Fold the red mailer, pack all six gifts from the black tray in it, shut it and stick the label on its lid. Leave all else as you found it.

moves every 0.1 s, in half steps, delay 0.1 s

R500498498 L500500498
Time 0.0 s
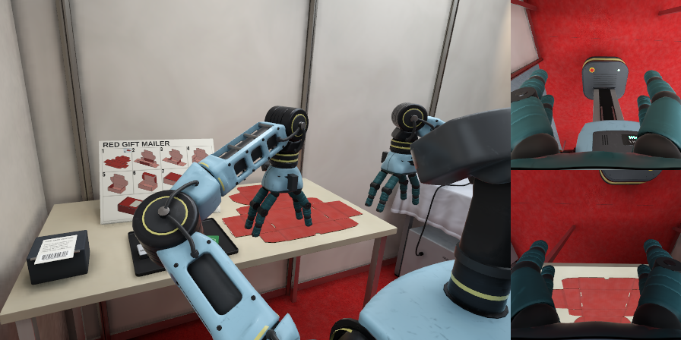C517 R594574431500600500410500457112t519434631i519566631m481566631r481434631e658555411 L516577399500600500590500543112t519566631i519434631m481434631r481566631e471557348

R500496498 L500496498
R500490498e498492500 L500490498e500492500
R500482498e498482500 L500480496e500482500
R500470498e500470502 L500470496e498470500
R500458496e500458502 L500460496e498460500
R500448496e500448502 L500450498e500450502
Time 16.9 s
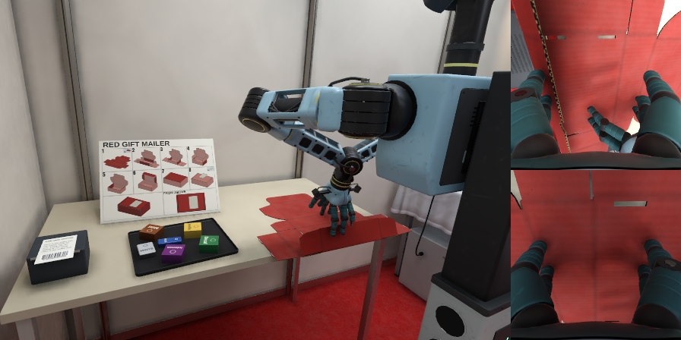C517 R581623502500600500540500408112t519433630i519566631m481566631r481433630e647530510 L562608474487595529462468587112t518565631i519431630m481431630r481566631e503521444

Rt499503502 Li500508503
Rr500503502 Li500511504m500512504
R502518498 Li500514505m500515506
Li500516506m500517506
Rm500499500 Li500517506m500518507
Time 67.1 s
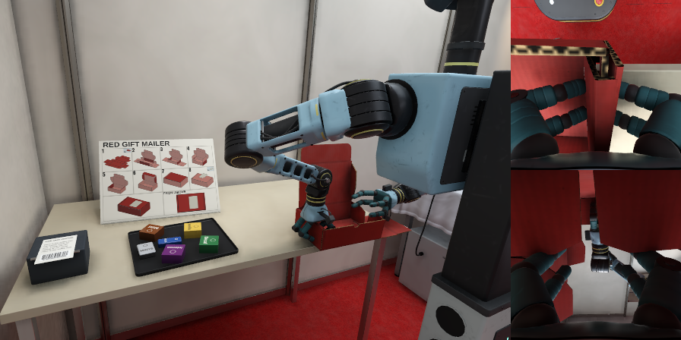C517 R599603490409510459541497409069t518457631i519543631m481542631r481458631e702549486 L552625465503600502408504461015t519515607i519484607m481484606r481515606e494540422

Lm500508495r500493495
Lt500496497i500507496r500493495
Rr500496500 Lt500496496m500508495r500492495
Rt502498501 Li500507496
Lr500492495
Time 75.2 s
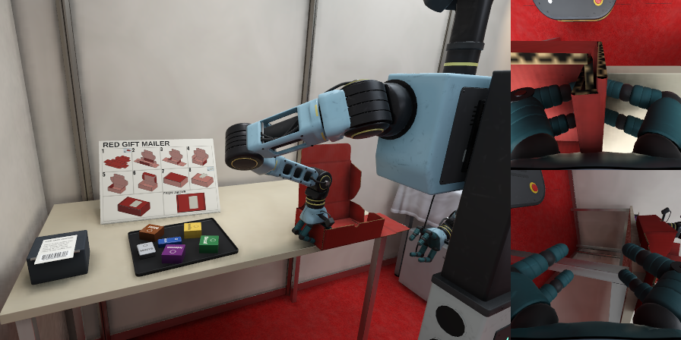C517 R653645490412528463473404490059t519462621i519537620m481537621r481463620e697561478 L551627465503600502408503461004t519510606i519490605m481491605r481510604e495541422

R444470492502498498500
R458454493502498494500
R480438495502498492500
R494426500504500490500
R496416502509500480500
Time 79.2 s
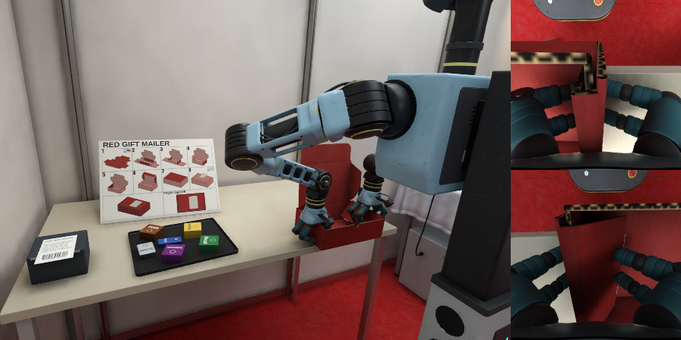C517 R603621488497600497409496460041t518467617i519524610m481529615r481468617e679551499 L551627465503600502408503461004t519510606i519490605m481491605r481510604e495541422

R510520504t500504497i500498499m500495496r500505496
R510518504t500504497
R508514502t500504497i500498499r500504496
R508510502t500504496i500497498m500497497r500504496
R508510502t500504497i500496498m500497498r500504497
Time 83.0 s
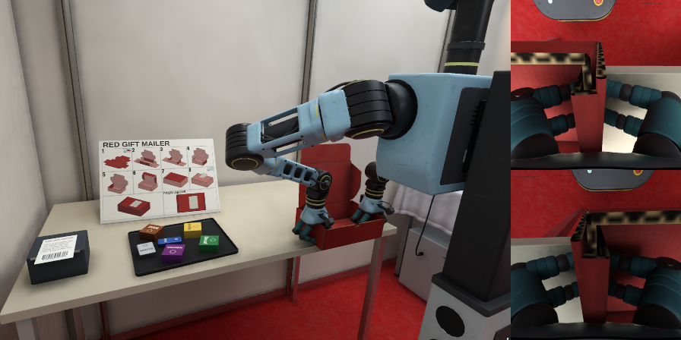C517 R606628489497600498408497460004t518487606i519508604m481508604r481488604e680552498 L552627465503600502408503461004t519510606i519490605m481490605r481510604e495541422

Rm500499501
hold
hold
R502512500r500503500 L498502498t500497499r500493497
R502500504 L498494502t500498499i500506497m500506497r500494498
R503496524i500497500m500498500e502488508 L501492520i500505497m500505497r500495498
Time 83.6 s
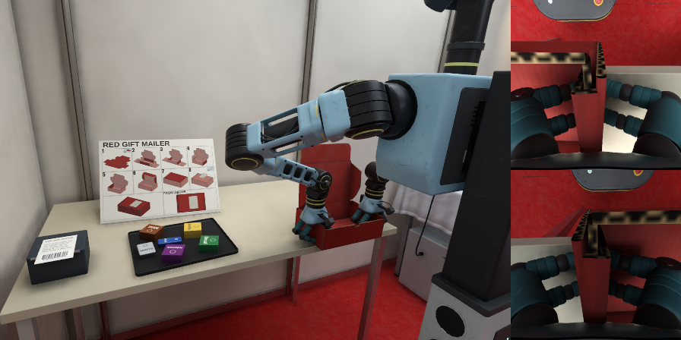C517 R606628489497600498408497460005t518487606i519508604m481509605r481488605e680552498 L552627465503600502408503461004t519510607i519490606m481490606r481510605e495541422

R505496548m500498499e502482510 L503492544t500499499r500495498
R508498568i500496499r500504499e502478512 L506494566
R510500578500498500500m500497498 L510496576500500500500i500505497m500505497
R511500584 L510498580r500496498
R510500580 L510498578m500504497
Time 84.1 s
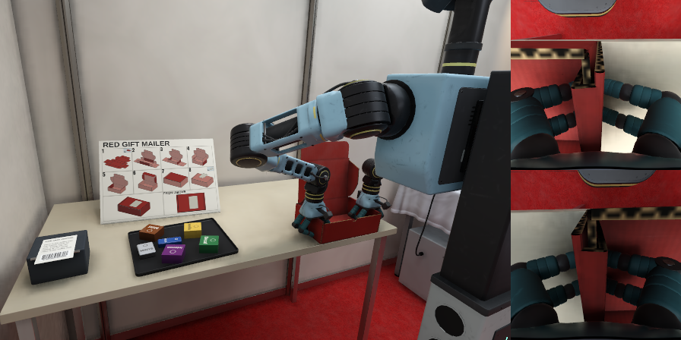C517 R607627500498600498409497459005t518487607i519509606m481509606r481488606e681550499 L552626475502600501408503461005t519511607i519489606m481490606r481510605e498541428

R508500560i500496498 L506498558
R505502534
Li500504496
Lt500499499
hold
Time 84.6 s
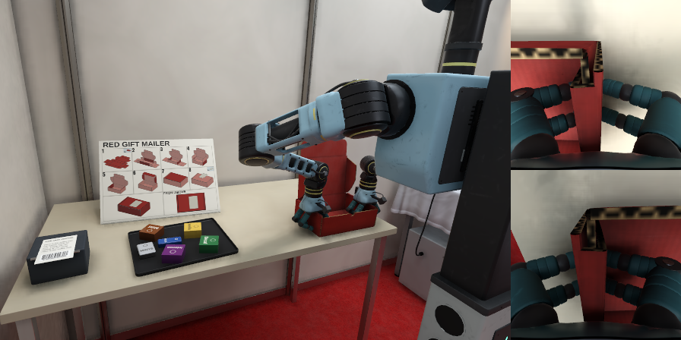C517 R608627509498600498409497459005t518487607i519509606m481509606r481488606e681548500 L554626484502600501408503460006t519511607i519489606m481490606r481510606e502542434

L498500498500500500500
B500501500
B501507500
L498500498i500505497 B503519500
B505534500
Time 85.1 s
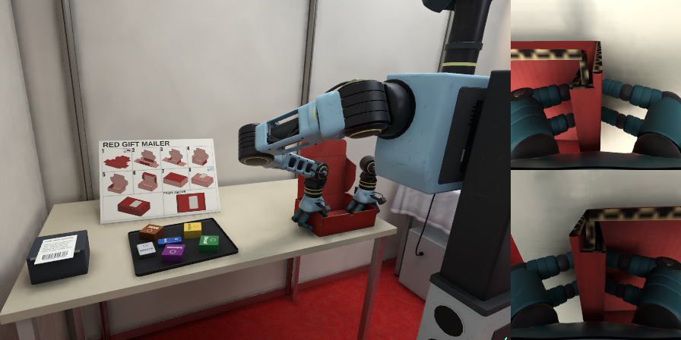C517 R607627509497600498409496459005t518487607i519508606m481509606r481488606e680548500 L553626484502600501408502460006t519511607i519489606m481490606r481510606e501542434

Ri500496498 B506546500
B507555500
Rr500504498 B508559500
B508560500
B508558500
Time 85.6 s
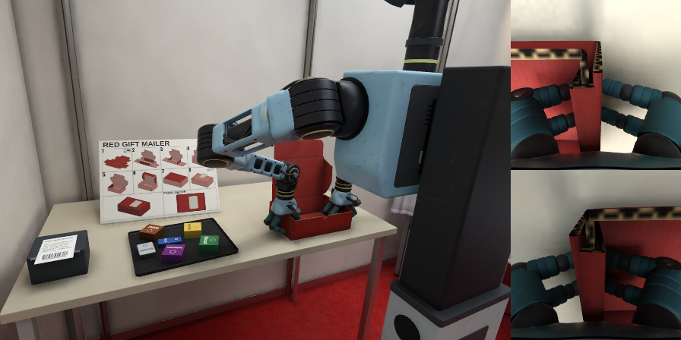C517 R580627501498600498409497459005t518487607i519508606m481509606r481488606e656548493 L526626476503600501408503460006t519511607i519489606m481490606r481510606e478542426

Lt500499500 B507552500
B505542500
B504530500
B502516500
hold
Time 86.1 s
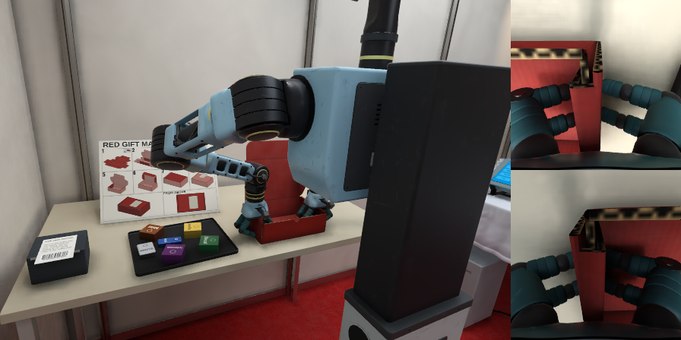C517 R557627494498600498409498459005t518487607i519508606m481509606r481488606e632548486 L503626469503600501408503460006t519511608i519489607m481490606r481510606e454542419

Rm500498499
hold
Li500505496
hold
hold
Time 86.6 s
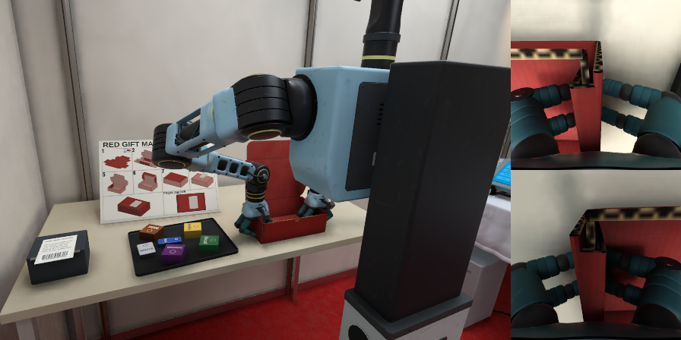C517 R558627495498600498409497459005t518487607i519508606m481509606r481488606e631548485 L504626470502600501408503460006t519511608i519489607m481490606r481511606e453542419

hold
hold
R500500498500500500500
Rr500504497 L500500498
hold
hold
R500498498500500500500
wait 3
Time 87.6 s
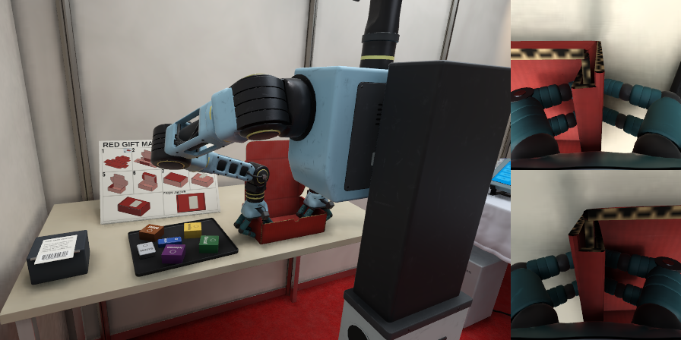C517 R558627495498600498408497460005t518487607i519508606m481509606r481488606e631548485 L504626470502600501408503460006t519511608i519489606m481490606r481511606e453542419

Rr500504498 Li500504497m500504497r500496498
Rt500501500i500498499m500499499r500502499 L500498498i500502499m500502499r500498499
Rt500499500i500501500m500501500r500499500 Lt500501500i500499500m500499500r500501500
Rt500497500i500503500m500503500r500497500 Lt500503500i500497500m500497500r500503500
Rt500495500i500505500m500505500r500496500 Lt500505500i500496500m500496500r500504500
Rt500489503i500515503m500514503r500488503 Lt500513501i500488501m500487501r500513502
Rt500489504i500519505m500515505r500488505 Lt500513504i500487505m500486504r500514505
Ri500513504 L502498498i500489504m500489504r500511505
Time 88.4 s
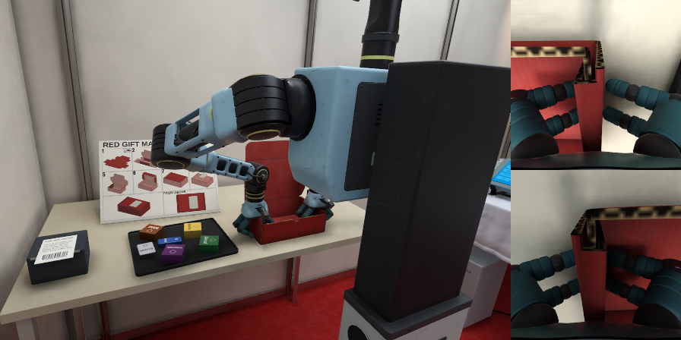C517 R558627495498600498409497460023t518478609i519518608m481518608r481480608e631548485 L504626470502600501408503460023t519520609i519481608m481481608r481519607e453542419

Ri500507503r500495503 Lt500505502i500494503m500494503
hold
Rt500499501i500501501
hold
R502498498r500499500 L500498498
R502494498 L500494498r500501500
R502486498 L500486498
R502462498 L500464498
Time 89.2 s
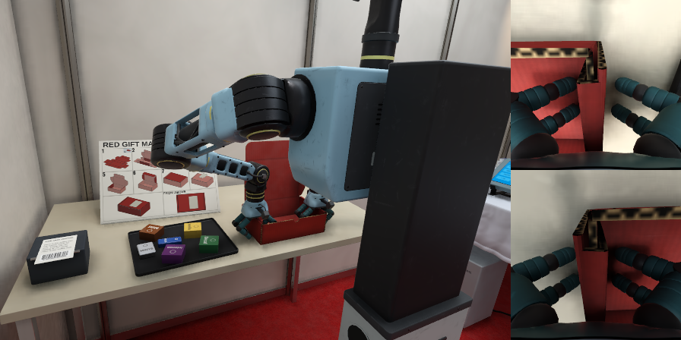C517 R558627494498600498409497460039t518472612i519527612m481527611r481473612e631548485 L504626469503600501408503460038t519527611i519473611m481473611r481527611e453542419

R504436496502498498500 L500440494500498502500
R506412492 L502416492
R510398490504498496500 L502400488498498504500
R526398493502484496500 L497402478498514504500
R546408499502464496500 L489414468498536504500
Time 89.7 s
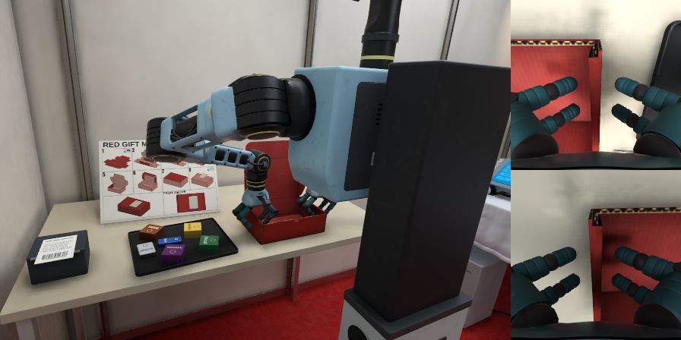C517 R559615494498600499409498459039t518472612i519527612m481527611r481473612e634543487 L504614469502600501409502460038t519527611i519473611m481473611r481527611e450537418

R570424508500436498500 L479432453498564502500
R590440515500416498500 L472448443498584502500e463456461
R602450517500402498500 L466458435498598502500e462458451
R607454519500396498500 L464462431498602500500e462458443
R586464515500416498500 L470472443498582500500
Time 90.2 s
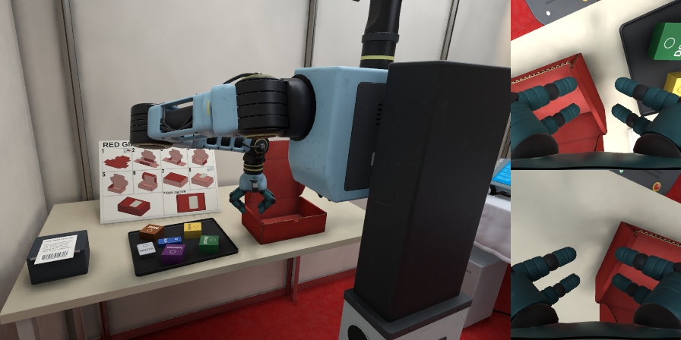C517 R572600496499600500433500426039t518472612i519527612m481527611r481473612e647533484 L500600460500600501400500499038t519527611i519473611m481473611r481527611e443529412

R554478510500448498500 L481484465498552500500
hold
hold
hold
L500498496
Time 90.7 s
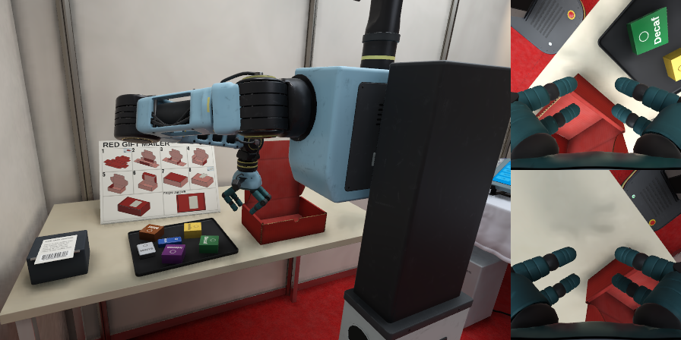C517 R583595498500600500465500406039t518472612i519527612m481527611r481473612e656527479 L496597454500600500406500535038t519527611i519473611m481473611r481527611e439525405

R500498496500500500500
hold
Lt500503504i500497504m500497504r500503504
Lt500513513i500487513m500487513r500513513
Lt500526519i500473519m500473519r500527519
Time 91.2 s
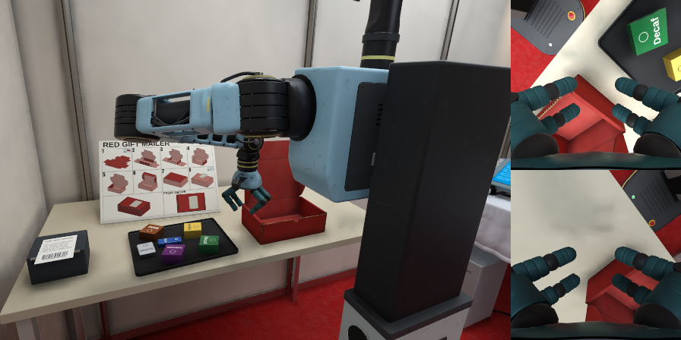C517 R583595498500600500465500406039t518472612i519527612m481527611r481473612e656527479 L496597453500600500406500535039t519528612i519472612m481472612r481528612e439525405

Lt500533515i500470516m500470516r500530516
Lt500522507i500474508m500474508r500526508
Li500484502
Lt500505500m500492500r500508500
hold
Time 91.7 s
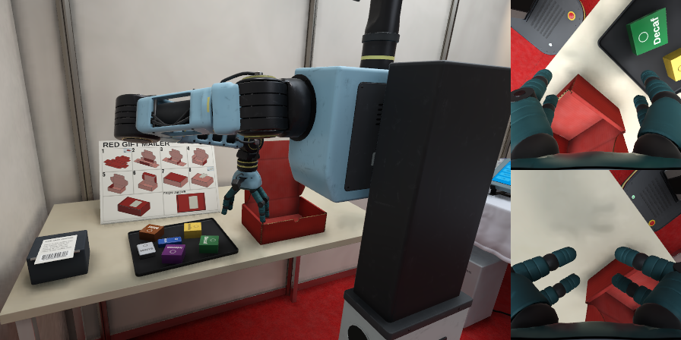C517 R583595498500600500465500406039t518472612i519527612m481527611r481473612e656527479 L496597453500600500406500535109t519563632i519437632m481437631r481563631e439525405

hold
Rt500498503i500503504m500503504r500497504
Rt500488512i500513513m500513513r500487513
Rt500474518i500527519m500527519r500473519
Rt500467515i500529516m500530516r500471516
Rt500477507i500525508m500526508r500475508
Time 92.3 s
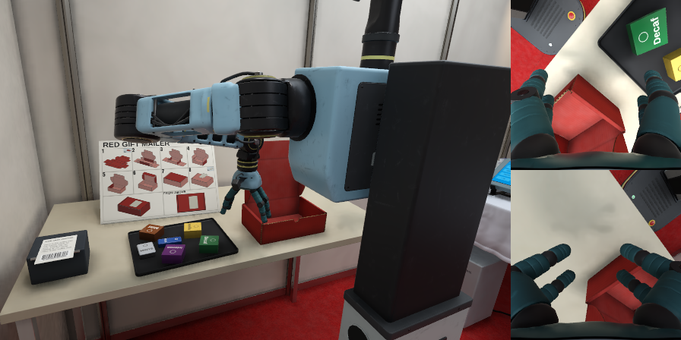C517 R583595498500600500465500406063t518459624i519539624m481539623r481461624e656527479 L496597453500600500406500535112t519566632i519434631m481434631r481566631e439525405

Ri500516502m500516502r500484502
Rt500495500
hold
Lt500498500i500502500m500502500r500497500
L472502509500520500500t500488500i500512500m500512500r500488500
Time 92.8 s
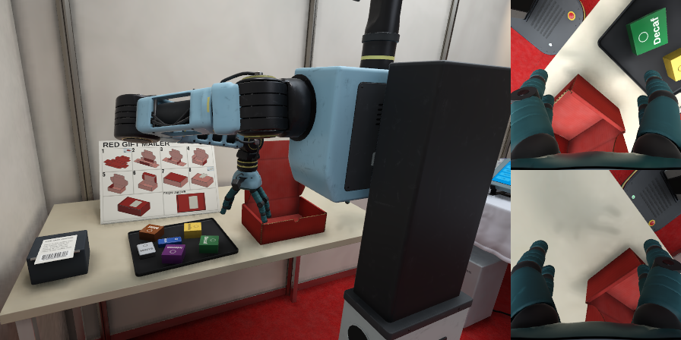C517 R583595498500600500465500406112t518434631i519566631m481566631r481434631e656527479 L496597453500600500406500535112t519566632i519434631m481434631r481566631e439525405

L431506522500548500500
L393510533502572500500t500491499i500510499m500511499r500489499
L373510538502586500500t500498500i500500499m500500499r500500499
L367510538502590500500t500497500i500506501m500506501r500493501
L367510540502592500500t500497500i500505500m500504500r500496500
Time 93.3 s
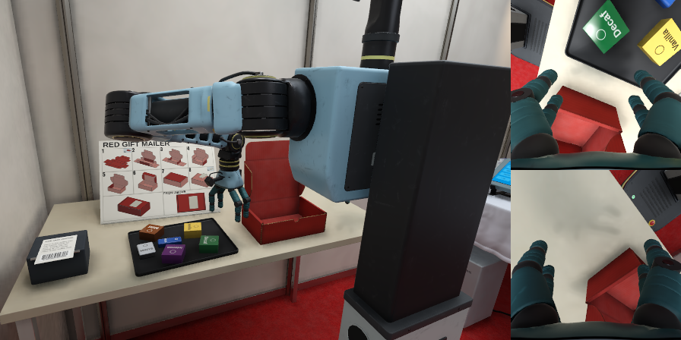C517 R583595498500600500465500406112t518434631i519566631m481566631r481434631e656527479 L480598459500600500426501568093t519554632i519445631m481446631r481554631e437523400

L367510540502594502500i500504500
L367510540502592502500t500497499i500502499
L395506531502572502500t500497500i500505500m500506500r500494500
L435504518502544502500t500500499i500500499m500500499r500500499
Lt500500499i500499500m500499500r500501500
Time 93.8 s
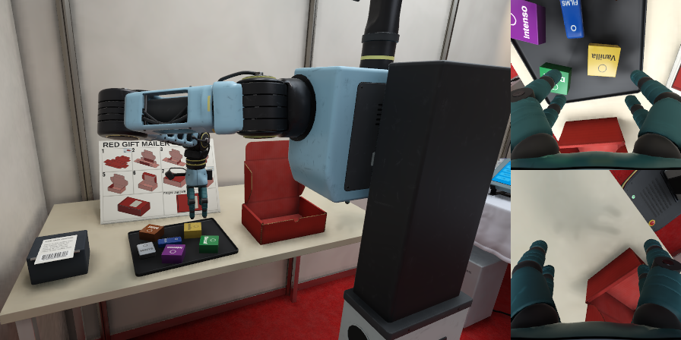C517 R583595498500600500465500406112t518434631i519566631m481566631r481434631e656527479 L456601466501600500476501597081t519549631i519452631m481452631r481547631e436522396

L492500502t500501500i500498500
hold
hold
L500540502500496500500t500497500i500502500m500503500r500498500e505508518
L498578506500490500500t500495500i500505500m500505500r500495500
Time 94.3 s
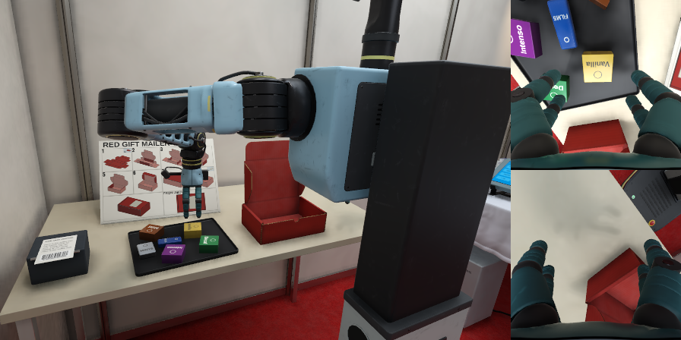C517 R583595498500600500465500406112t518434631i519566631m481566631r481434631e656527479 L454601467500600500481500598084t519550631i519450631m481450631r481550631e436522396

L498598506500490500500m500505500
L498594504t500495500i500505500m500505500r500495500
L500572498t500495500i500505500m500505500r500495500
L502548496t500495500i500505500m500505500r500495500
L502526496t500495500i500505500m500505500r500495500
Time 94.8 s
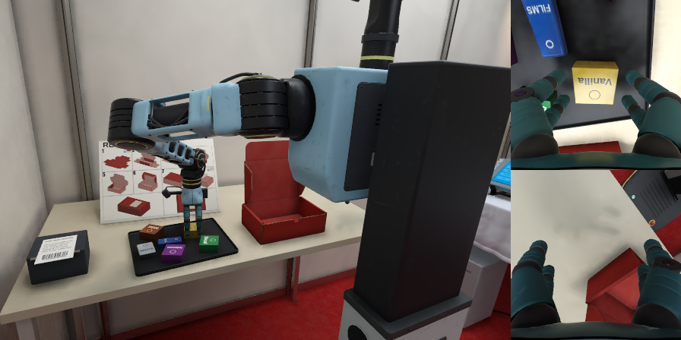C517 R583595498500600500465500406112t518434631i519566631m481566631r481434631e656527479 L453618468500600499477501597070t519542631i519457631m481457631r481543631e438527401

Lt500495500i500505500m500505500r500495500
Lt500495500i500505500m500505500r500495500
L500502500t500495500i500505500m500505500r500495500
Lt500495500i500505500m500505500r500495500
Lt500495500i500505500m500505500r500495500
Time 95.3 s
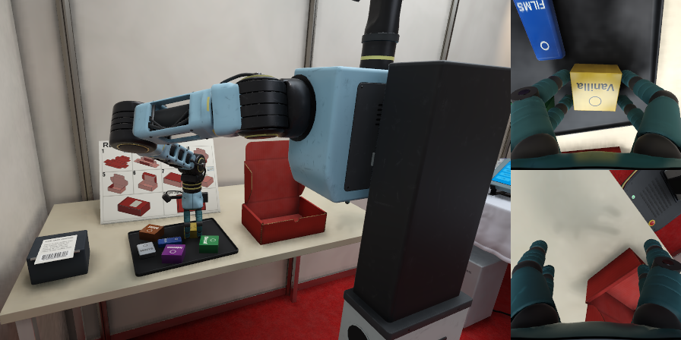C517 R583595498500600500465500406112t518434631i519566631m481566631r481434631e656527479 L453620468500600500477500597055t519535631i519463631m481464631r481536631e439529402

Lt500498500i500505500m500505500r500495500
Lt500501500i500500499m500499500r500495500
Lt500496499i500505499m500505499r500495499
Lt500490498i500513498m500513498r500488498
L500498496t500486497i500521496m500522496r500481496
L500498492t500486497i500522495m500522495r500480495
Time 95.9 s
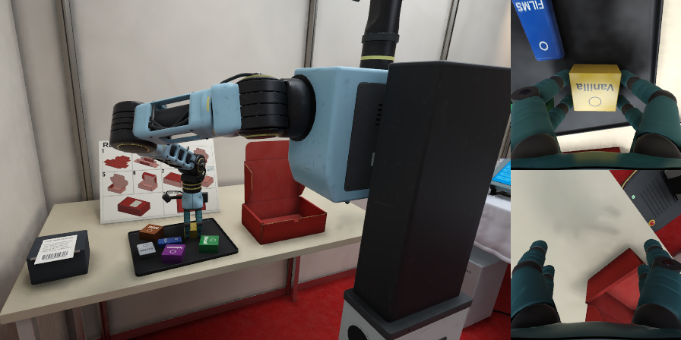C517 R583595498500600500465500406112t518434631i519566631m481566631r481434631e656527479 L453620468500600500477500597051t519532631i519466631m481466631r481533631e439529402

hold
Li500520496
hold
hold
L502460498
L504422498
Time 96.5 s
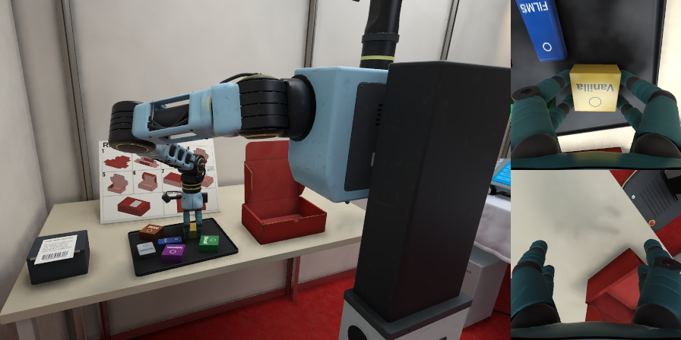C517 R583595498500600500465500406112t518434631i519566631m481566631r481434631e656527479 L453620467500600500477500597048t519532630i519467631m481467631r481532631e439529401

L520400495500498500500
L544406487500496500500
L583428479498490500500
L617450474498486500500
L643468468498484500500e507496528
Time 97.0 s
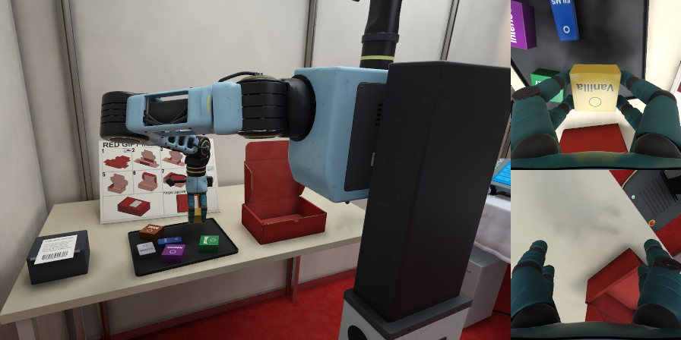C517 R583595498500600500465500406112t518434631i519566631m481566631r481434631e656527479 L459605466500600501475499597048t519532630i519467631m481467631r481532631e436523397

L657476465498482500500e515500546
L663480463498482498500e522504561
L663484467498482498500
L659488485500486498500
L652492505500488498500
